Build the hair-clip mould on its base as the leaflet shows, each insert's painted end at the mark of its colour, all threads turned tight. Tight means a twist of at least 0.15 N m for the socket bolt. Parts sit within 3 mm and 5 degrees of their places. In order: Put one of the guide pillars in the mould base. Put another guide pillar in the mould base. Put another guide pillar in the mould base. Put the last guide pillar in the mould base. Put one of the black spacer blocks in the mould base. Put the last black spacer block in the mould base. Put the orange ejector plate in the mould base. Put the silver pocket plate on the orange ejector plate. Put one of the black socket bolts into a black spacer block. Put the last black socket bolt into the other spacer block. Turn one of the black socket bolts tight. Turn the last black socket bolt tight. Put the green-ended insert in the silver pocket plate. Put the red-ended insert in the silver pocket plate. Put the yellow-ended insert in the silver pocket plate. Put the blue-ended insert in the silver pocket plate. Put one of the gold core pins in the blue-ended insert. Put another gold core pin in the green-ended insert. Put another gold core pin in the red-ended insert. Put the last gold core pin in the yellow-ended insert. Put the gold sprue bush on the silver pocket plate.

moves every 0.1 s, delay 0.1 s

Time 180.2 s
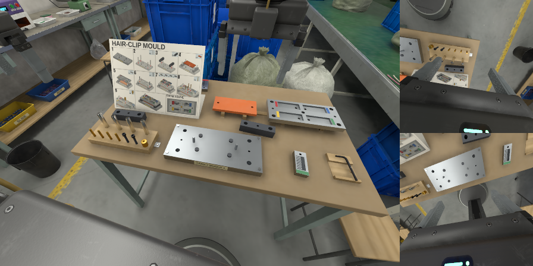C549 R526545331500600500596500472110e557470264 L396552341500600500404500528110e383480278

hold
R500499500 L500498500
R500495500e500495500 L500495500e500495500
R500490500e500489500 L500490500e499490500
R500484499e501484500 L500485499e499484500
R501480499e500481500 L500480499e500481500
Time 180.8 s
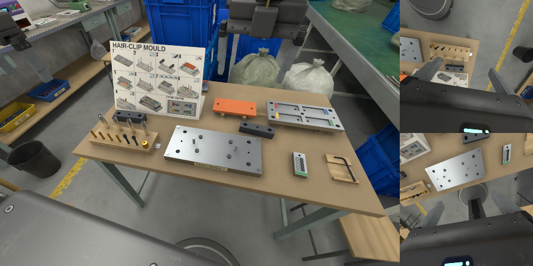C549 R526545330500600500596500472110e557470264 L395552341500600500404500528110e383480278

R501476499e499479499 L500476500e502478500
R500474500e499478498 L501473500e503476499
R500476500e499478499 L501475500e502477499
R500478500e500479500 L500478500e500478500
R500479500e500479500 L500479500e500479500
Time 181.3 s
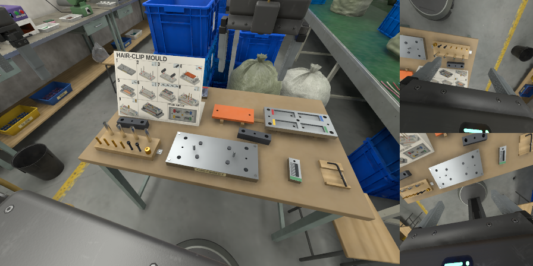C549 R526544330500600500596500472110e557469264 L395550341500600500404500528110e383480278

R500479500e500479500 L500479500e500479500
R500479500e500479500 L500479500e499479500
R500479500e500478500 L500479499e500479500
R500480500e500479501 L501479499e499479500
R501478500e500478500 L501478500e500478500
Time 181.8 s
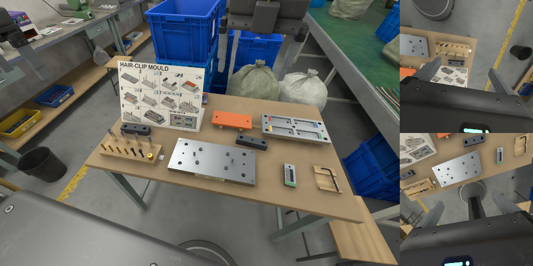C549 R526544331500600500596500472110e557469264 L395551341500600500404500528110e383480278

R501477500e500478500 L500477500e501477500
R500478500e500478500 L500478500e500478500
R500478499e500478500 L500478500e500478500
R500478499e500478500 L500478500e500478500
R500478500e500478500 L500478500e500478500
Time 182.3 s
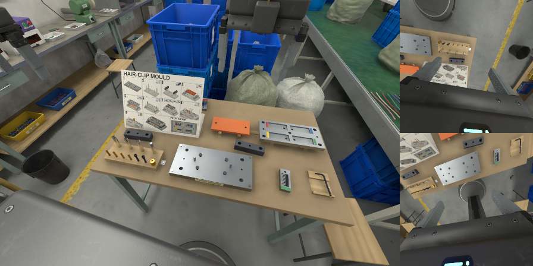C549 R526544330500600500596500472110e557469264 L395550341500600500404500528110e384479278

R500479500e500478500 L500478499e499479500
R500479500e500478500 L500479499e499479500
R500479500e500479500 L501479500e500479500
R500479500e500479500 L501479500e500479500
R501479500e501479500 L500479500e500479500
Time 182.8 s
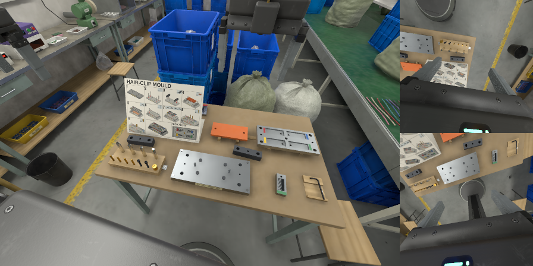C549 R526544331500600500596500472110e557469264 L396551341500600500404500528110e384480278

R501478500e501479500 L500479500e500479500
R500480499e501479501 L500480500e499480500
R500483499e501479502 L500483500e497481501
R500489500e501483502 L500488499e496485501
R500494500 L500494500
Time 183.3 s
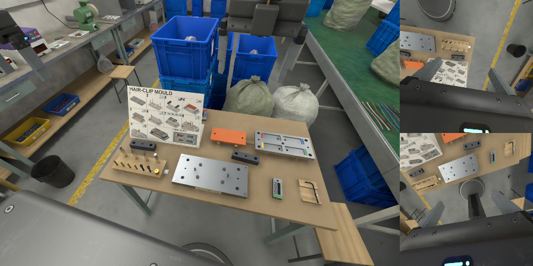C549 R526545331500600500596500472110e557470264 L395552341500600500404500528110e382481279

hold
hold
hold
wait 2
L499500499
R500500500 L497501498501500499500
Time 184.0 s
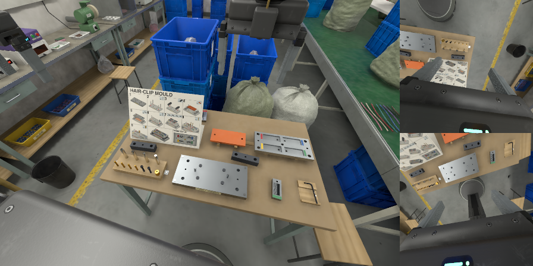C549 R526545330500600500596500472110e557469264 L395552341500600500404500528110e382481279

L495503497501500498500
R500500500 L492504496501500497500
L489506495502501496500
L487509495502501495500e483512487
L486513494503501494500e480515486
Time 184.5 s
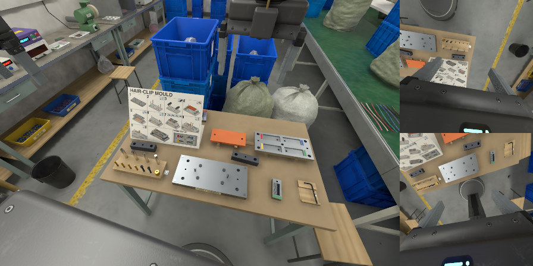C549 R526546331500600500596500472110e557470264 L391555339505600503404504529110e376485274

L486516493503501493500e477519485
L487519493503503492500e474524485
L489522494504504491500e474528486
L492526495504505490500
L497529496505506490500
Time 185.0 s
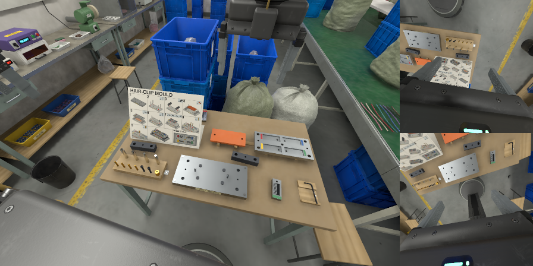C549 R526546331500600500596500472110e557470264 L385564336519598508407516534110e363498266

L502532498505507489500
L509534501505508488500
L516535504506510488500e478547501
L523535507507512488500e481549505
L530534509506513489500e485550513
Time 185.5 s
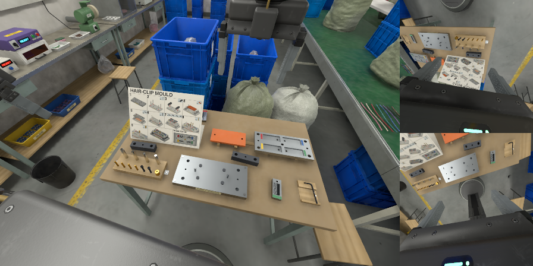C549 R526546331500600500596500472110e557470264 L389582337541590513418530549110e351522265

L536534509504513489500e490548520
L542533509502511490500e494547525
L545532507500510491500e499544529
L549531506497510493500e503540536
L551527505496510495500e509533542
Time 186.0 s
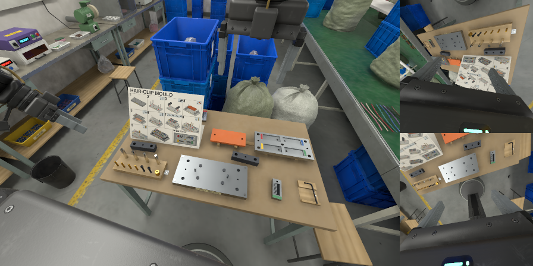C549 R526545331500600500596500472110e557470264 L409599341559581506437541566110e348545279

L551523503496511497500e513528543
Re501497500 L551517503498512499500e517519545
L549515502499513502500e520511546
L548509502501515504500e525502548
L542507501501514506500e527493545
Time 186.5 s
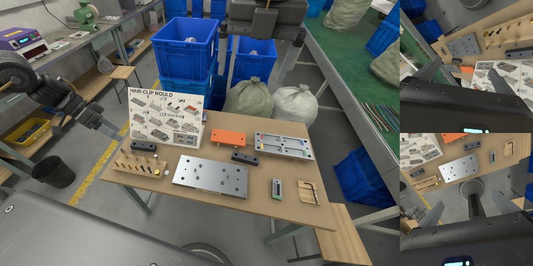C549 R526546331500600500596500472110e557469264 L435610343560579490453545576110e358554302

L534505500502513508500e526486540
L528502501503512510500e528481538
L521500502504511511500e529477533
L514498503505510512500e529473528
L509497504506509513500e527469523
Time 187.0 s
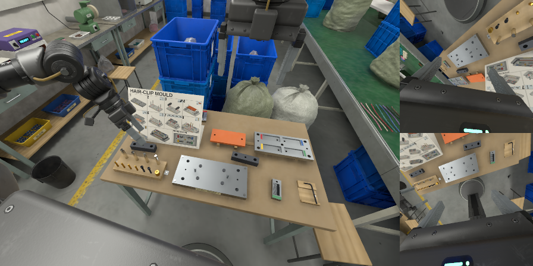C549 R526546331500600500596500472110e557470264 L450612344543589482465535587110e372544321

L505494506506508513500e526467519
L500494507507507513500e525466514
L496492508507505513500e523467510
L494491508507504512500e520469506
L492491509506503511500e519471504
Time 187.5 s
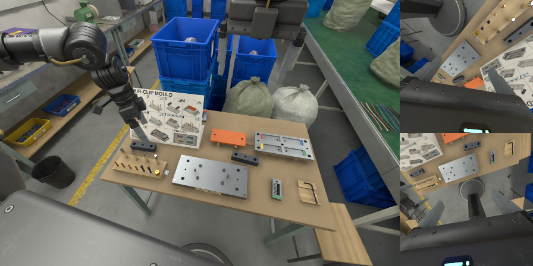C549 R526546331500600500596500472110e557470264 L450608347519598489470517594110e384527328

L491491508506502510500e516473501
L491491508505502509500e514476500
L492491507505501507500e512480499
L493492506504501506500e509485499
L494494504503501504500e507488498
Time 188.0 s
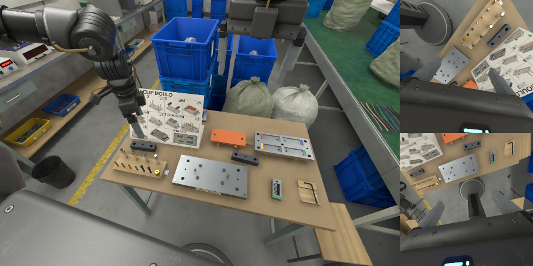C549 R526546331500600500596500472110e557470264 L446604352504600498471503596110e391516328

L496497502501500503500
hold
hold
L500500500
B498500494
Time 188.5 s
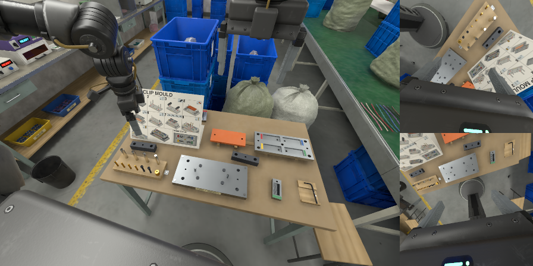C549 R526546331500600500596500472110e557469264 L445603353500600500472500596110e392514327

B492500479
B485501461
L503498498 B481501452
R504498495 L504497497501501500500 B483501456
B489500473
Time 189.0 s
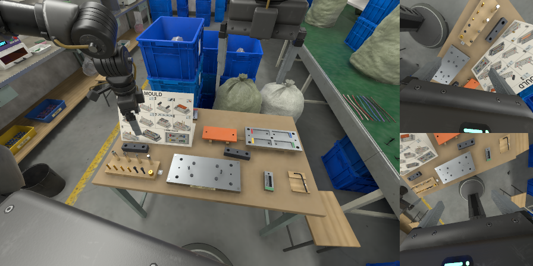C549 R526546330500600500596500472110e558469262 L445603353500600499472501596110e394514328

R499500501 L499501500500500500500
R495502506 L495503504
hold
hold
R502499497
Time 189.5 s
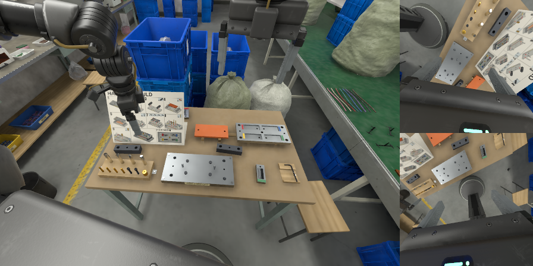C550 R526546330500600500596500472110e558469263 L445603352500600500472501596110e393514326

hold
hold
hold
hold
hold
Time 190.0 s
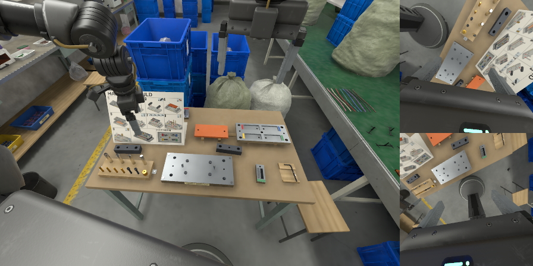C549 R526545331500600500596500472110e557469264 L445602353500600500472500596110e392514328

L495516501500500500460
L491532501500500500460
L487545502500500500460
L485550505501500500460e489537508
L483553505501500500460
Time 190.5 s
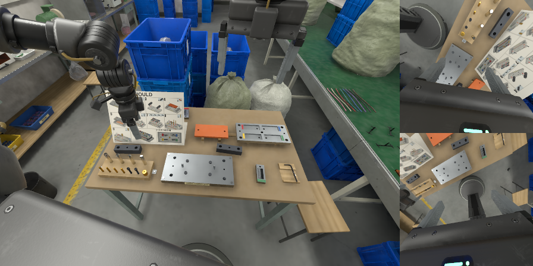C549 R526545331500600500596500472110e557469264 L440616354500600500472500596079e389525331

L483552505500500500464e488539504
L484551504e490543503
L485551503e488546500
L486551503e493539500
L486550503e498530501
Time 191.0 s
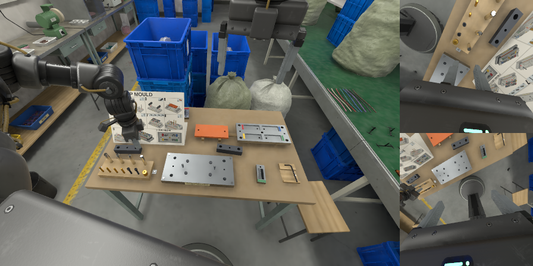C549 R526545331500600500596500472110e557469264 L432644356500600499472501596036e385547332

L491543502
L496533501
L500517500
L501505500
hold
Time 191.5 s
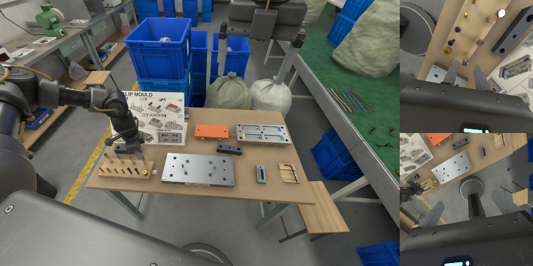C549 R526546330500600500596500472110e557470264 L429661356500600500472500596036e386555333

hold
hold
L500500500
L501505499
L502513499
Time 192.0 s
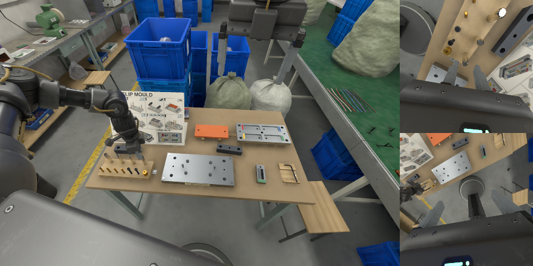C549 R526546331500600500596500472110e557470264 L429662357500600500472500596036e386556333

L502519499e503517501
L501522499e501521499
L500521499e501517499
L500518500e502511500
L500512499e503507501
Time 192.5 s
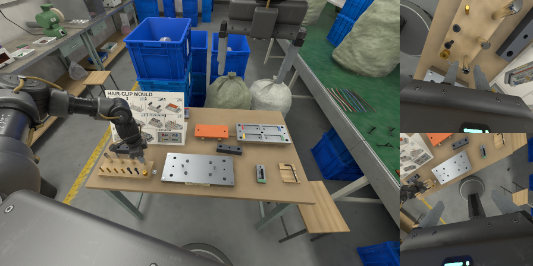C549 R526545331500600500596500472110e557469264 L430672356500600500472500596036e388563333

L501505499e502502501
hold
hold
hold
L500500500501500500464
hold
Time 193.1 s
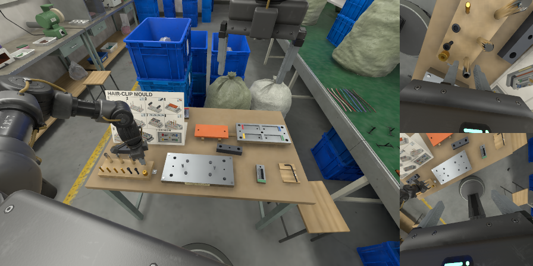C549 R526546331500600500596500472110e557469264 L430673356500600500472500596036e388564334

L500499500500500500500
L500499500
hold
hold
hold
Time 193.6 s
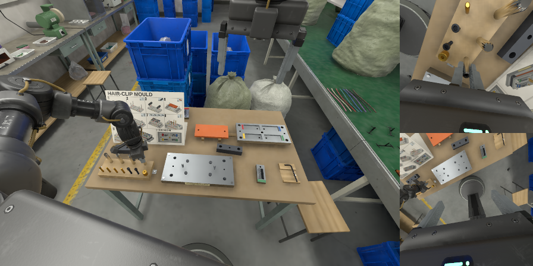C549 R526546331500600500596500472110e557469264 L430673356500600500472500596015e388564334

hold
L500494500
L500488500
L501482500
L501478499
L502469500
L507464500
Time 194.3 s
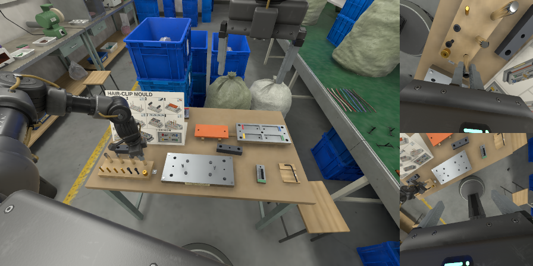C549 R526546331500600500596500472110e557469264 L430665356500600500472500596015e386559332

L524467501
L540477501e527487518
L552488503e541493524
L555495503e545498523
L557498503e549502522
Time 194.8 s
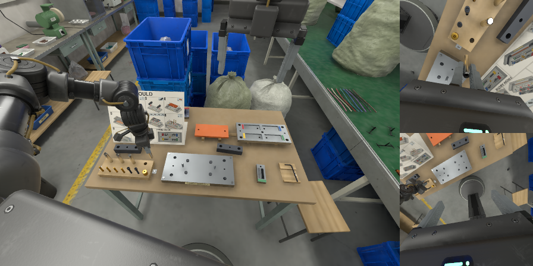C549 R526545330500600500596500472110e557469264 L447652357500600500472500596015e400553341

L555500502e548504518
L555499502e549503515
L555499502e550502512
L556498503e552502510
L556499502e552504507
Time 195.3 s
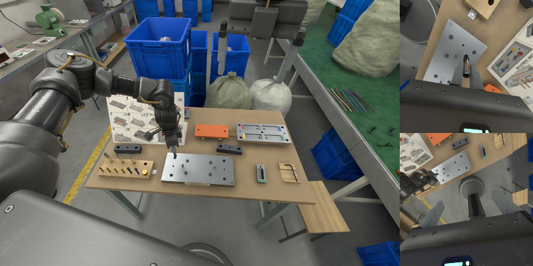C549 R526546331500600500596500472110e557470264 L475653359500600500472500596015e426556349

L556499502e553504504
L556497503e554502501
L555498502e552503497
L555499502e554502494
L555499503
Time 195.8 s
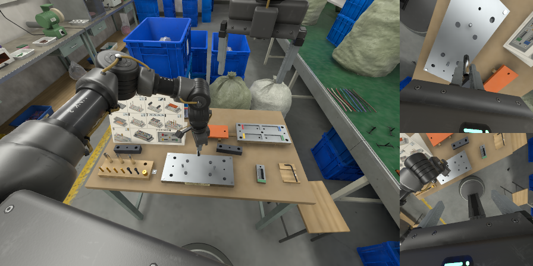C549 R526546331500600500596500472110e557469264 L504652360500600500472500596015e454557349

L554500503
L551508502
L544518501
L527525501
L512526501
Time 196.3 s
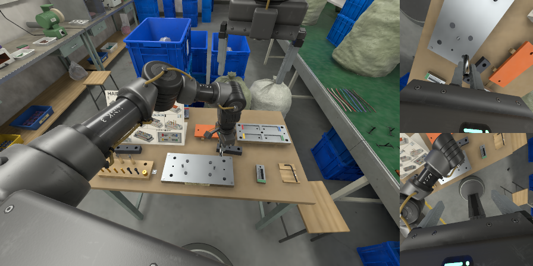C549 R526546331500600500596500472110e557470264 L529657362500600500472500596015e479563340

L501518501
hold
hold
hold
L500499500
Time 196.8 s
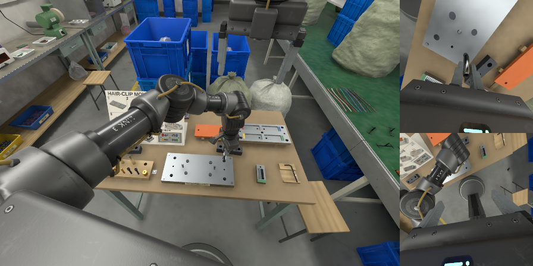C549 R526546331500600500596500472110e557470264 L531663362500600500472500596015e481567339

hold
L500500500
L501501499
L502502498
L502503499
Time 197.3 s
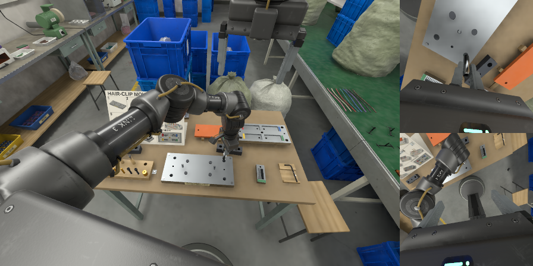C549 R526546331500600500596500472110e557470264 L531664362500600500472500596015e482567339

L501505500
L500506500
L499505500
L499505500
L500505500
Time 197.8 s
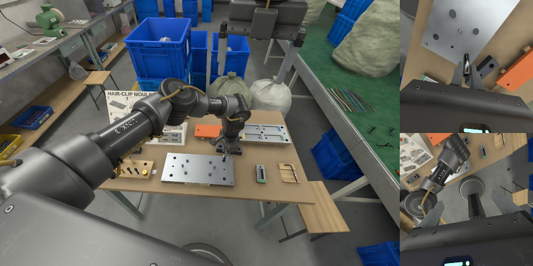C549 R526546331500600500596500472110e557470264 L531667362500600500472500596015e482569338

L500505499
L500505499
L500506500
L500505500
L500505500
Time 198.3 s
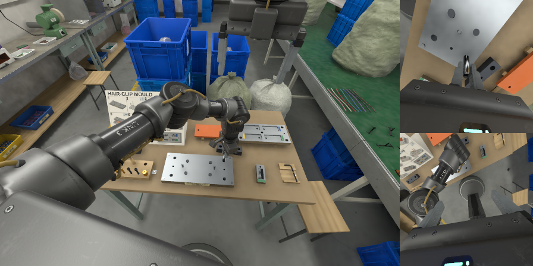C549 R526546331500600500596500472110e557470264 L531670362500600500472500596015e483572337

L500505500
L500505500
hold
hold
L500501500500500500521
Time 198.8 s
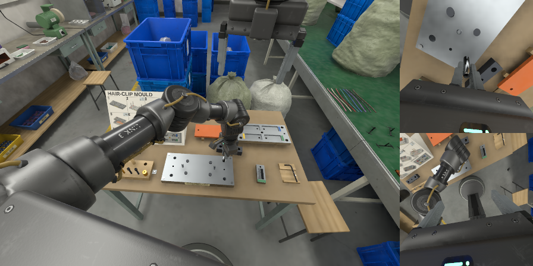C549 R526546331500600500596500472110e557470264 L531672362500600500472500596015e484573336

hold
hold
hold
L500498500
L500485500
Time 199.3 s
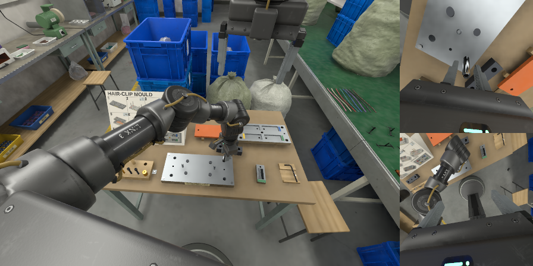C549 R526546331500600500596500472110e557470264 L531672362500600500472500596036e484573336

L499468500e490473510
L495456499
L488451499
L473463499
L457480499
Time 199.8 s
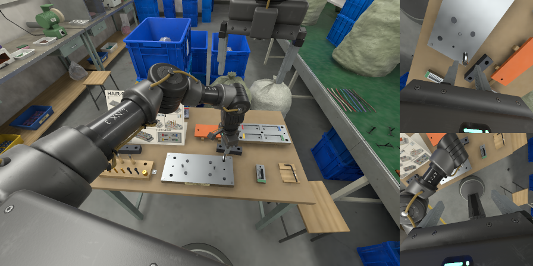C549 R526545331500600500596500472110e557470264 L526652362500600501472499596036e473558344

L446493498
L443498498e442494513
L443499498e445493510
L444499498
L445499498
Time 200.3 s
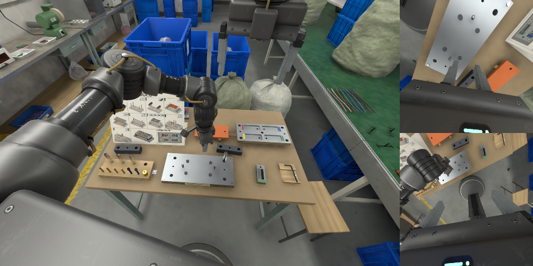C549 R526545330500600500596500472110e557469264 L498650360500600501472499596036e444554350

L445499498
L444500498
L443500498e448496494
L444500498e449495490
L444499498e449495487
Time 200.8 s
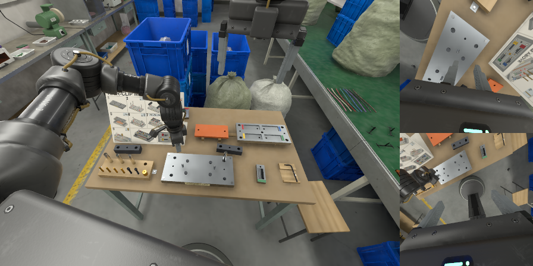C549 R526545331500600500596500472110e557469264 L469650359500600500472500596036e416553347

L445500498e451497484
L445499498e451497482
L444500498e452497479
L444499499
L445499499
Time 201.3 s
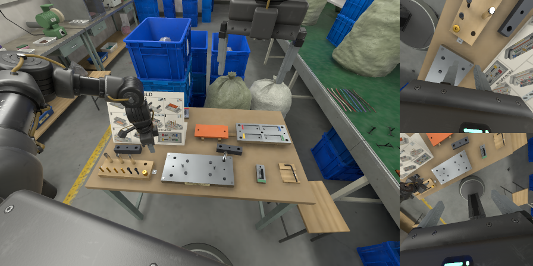C549 R526546331500600500596500472110e557470264 L440650358500600500472500596036e391552336

L445500498
L448507498
L452516498
L468524499
L485528500e498511498
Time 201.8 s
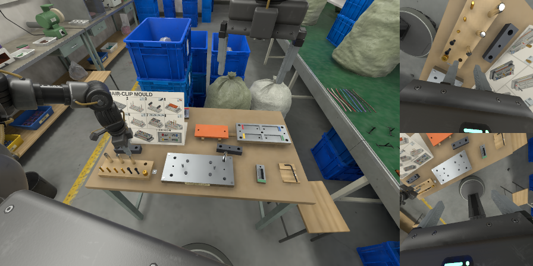C549 R526545331500600500596500472110e557470264 L416655357500600500472500596036e375555324

L497521500e504507503
hold
hold
hold
hold
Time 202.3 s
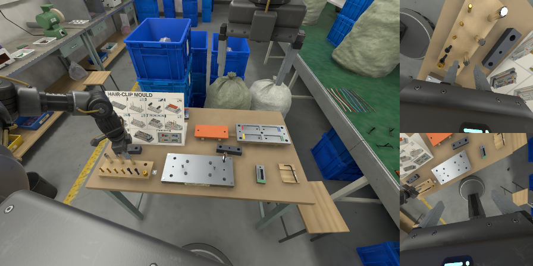C549 R526546330500600500596500472110e557470264 L414662357500600500472500596036e376557325

hold
L500514501
L501526501
L500530500
L500525500
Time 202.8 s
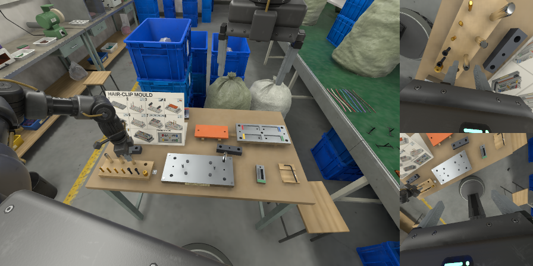C549 R526546331500600500596500472110e557470264 L414670357500600500472500596036e378562326

L500515499
hold
hold
hold
hold
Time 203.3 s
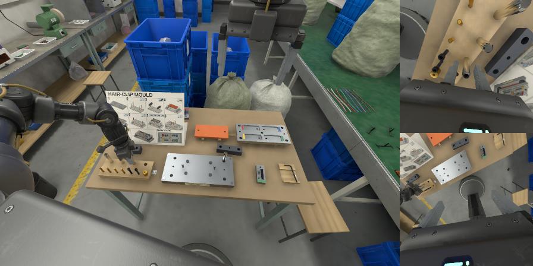C549 R526546331500600500596500472110e557470264 L414674357500600500472500596036e379564327

hold
L500500500500500500464
L500500500
hold
hold
hold
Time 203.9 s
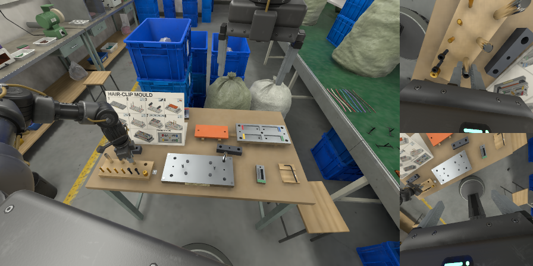C549 R526546331500600500596500472110e557470264 L414674357500600500472500596016e379564327

hold
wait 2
L500494500
L500488500
L501482500
L501478500
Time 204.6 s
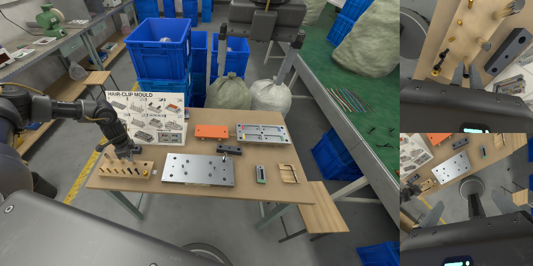C549 R526546331500600500596500472110e557470264 L415670357500600500472500596015e378562326

L503469499e494482497
L508463498e496479499
L525468495
L542478492
L553488490
